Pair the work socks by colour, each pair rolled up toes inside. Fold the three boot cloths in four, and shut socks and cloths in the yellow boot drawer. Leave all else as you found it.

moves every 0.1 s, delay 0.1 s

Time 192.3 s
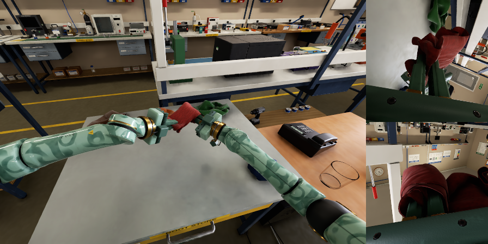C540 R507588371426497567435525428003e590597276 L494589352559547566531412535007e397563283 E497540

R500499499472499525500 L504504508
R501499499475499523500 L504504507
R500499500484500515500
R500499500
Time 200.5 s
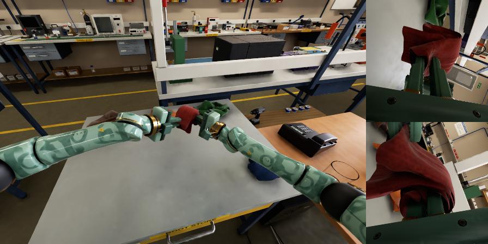C540 R507589371426498567512401510003e597587282 L497590357560546566530411534010e401564285 E497540

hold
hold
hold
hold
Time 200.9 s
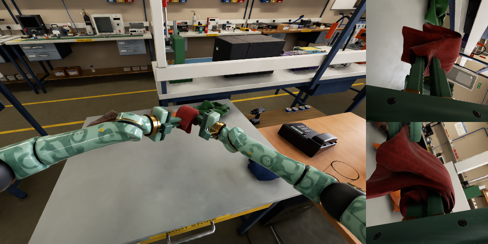C540 R507589371426498567512401510003e597587282 L497590357560546566530411534010e401564285 E497540

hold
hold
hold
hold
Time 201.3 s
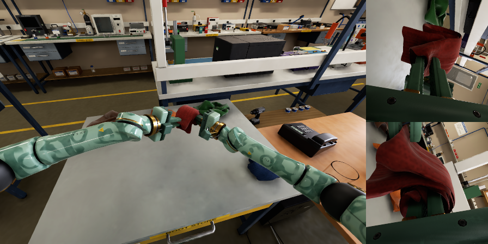C540 R507589371426498567512401510003e597587282 L497590357560546566530411534010e401564285 E497540

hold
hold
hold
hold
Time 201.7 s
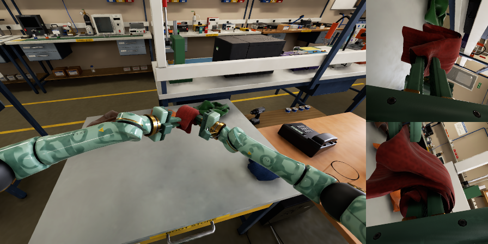C540 R507589371426498567512401510003e597587282 L497590357560546566530411534010e401564285 E497540

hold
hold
L496501497499500501540
L491502494499499502540
L489500493499499502540
